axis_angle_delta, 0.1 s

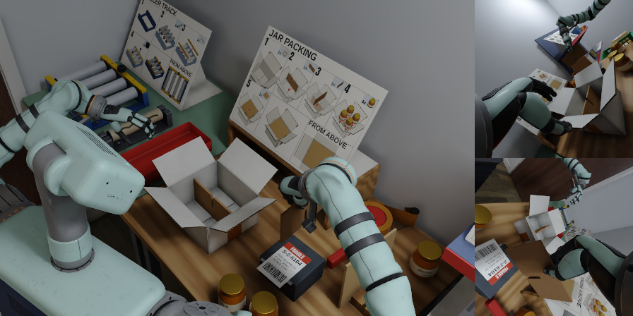R 463 -192 276, 34 -5 -94, 14 99 0, 1, tips 12 32 104, 17 45 106, 4 46 105. L 456 271 243, 21 -46 -87, -37 78 -50, 56, tips 13 -5 104, 18 -73 105, 4 -74 105. Base. Camera -212 -504 1084, 60 42 -68, 57 -82 0

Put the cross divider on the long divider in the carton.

right position: 0.1 5.2 -0.1; rotation: 0.10 -0.14 0.99 2.5; gripper: 0.0; thumb: 0.1 1.4 -0.5; index: -0.1 -1.0 -0.4; middle: 0.0 -0.5 -0.2
left position: 0.0 0.0 0.0; rotation: -0.93 -0.36 -0.10 0.1; gripper: 5.6; thumb: 0.0 0.0 0.0; index: 0.0 0.0 0.0; middle: 0.0 0.0 0.0
base: 0.0 0.0 0.0
